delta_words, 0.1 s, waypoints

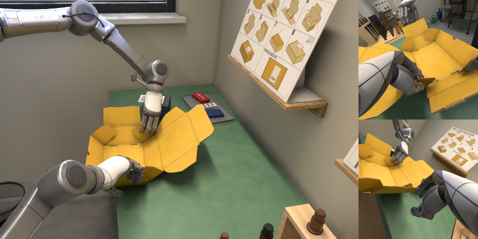R -133 575 613, 21 93 31, 54 -38 76, 35, tips 14 25 134, 25 76 135, 6 77 135, -11 77 131. L -121 625 984, -25 97 -4, -17 0 99, 7, tips 16 -38 134, 25 -61 136, 6 -61 135, -11 -62 131. Base. Camera 1495, 2 51 86, 100 -3 0

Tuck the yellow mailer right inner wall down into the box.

R right 0 close 1t500500500i500500500m500500500 L near 1 tipaway 0 close 5t500499500i500503500m500503500r500503500 B500500500
